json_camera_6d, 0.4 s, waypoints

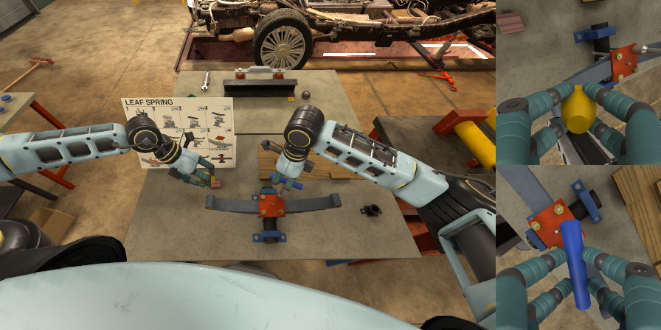R 115 43 564, 1 54 84, 53 -72 46, 11, tips 17 -17 131, 19 10 130, -19 15 131, -19 -12 129. L -127 43 573, 47 50 72, 86 -9 -50, 6, tips 19 11 130, 19 -12 129, -19 -11 130, -19 11 129. Base. Head 12 57. Camera 773, 0 -54 -84
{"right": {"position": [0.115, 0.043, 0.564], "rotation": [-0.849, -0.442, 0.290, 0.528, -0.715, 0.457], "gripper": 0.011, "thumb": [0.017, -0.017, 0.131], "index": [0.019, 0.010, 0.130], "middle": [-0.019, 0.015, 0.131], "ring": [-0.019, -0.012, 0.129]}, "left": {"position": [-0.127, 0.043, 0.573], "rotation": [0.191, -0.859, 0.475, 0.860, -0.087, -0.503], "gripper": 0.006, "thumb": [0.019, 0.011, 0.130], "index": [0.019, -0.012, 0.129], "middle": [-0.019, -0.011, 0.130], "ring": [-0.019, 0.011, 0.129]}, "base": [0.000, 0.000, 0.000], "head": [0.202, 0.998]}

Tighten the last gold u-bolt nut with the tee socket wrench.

{"right": {"position": [0.116, 0.044, 0.564], "rotation": [0.006, -0.843, 0.538, 1.000, 0.002, -0.008], "gripper": 0.001, "thumb": [0.018, 0.012, 0.115], "index": [0.022, -0.023, 0.110], "middle": [-0.016, -0.028, 0.094], "ring": [-0.016, 0.020, 0.109]}, "left": {"position": [-0.127, 0.043, 0.573], "rotation": [0.191, -0.859, 0.475, 0.860, -0.087, -0.503], "gripper": 0.000, "thumb": [0.017, -0.012, 0.117], "index": [0.022, 0.025, 0.103], "middle": [-0.016, 0.025, 0.105], "ring": [-0.016, -0.024, 0.104]}, "base": [0.000, 0.000, 0.000], "head": [0.199, 0.998]}
